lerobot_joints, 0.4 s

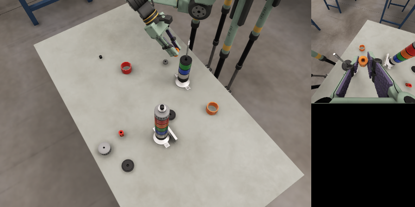R joints 48 91 -53 119 -43 84 -33, 515 192 339, -30 63 -71, 90 43 1, 23. Torso joints 612. Base. Camera 920 698 1117, -23 -39 -89, -84 54 -1
{"j1.pos": 48.3, "j2.pos": 91.0, "j3.pos": -53.3, "j4.pos": 118.6, "j5.pos": -43.1, "j6.pos": 84.3, "j7.pos": -33.3, "grip.pos": 19, "t1.pos": 611.9, "forward.pos": 0.0, "left.pos": 0.0, "turn_left.pos": 0.0}

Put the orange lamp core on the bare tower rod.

{"j1.pos": 44.9, "j2.pos": 94.2, "j3.pos": -46.1, "j4.pos": 122.4, "j5.pos": -34.6, "j6.pos": 84.6, "j7.pos": -29.5, "grip.pos": 15, "t1.pos": 611.8, "forward.pos": -0.1, "left.pos": 0.2, "turn_left.pos": 0.0}
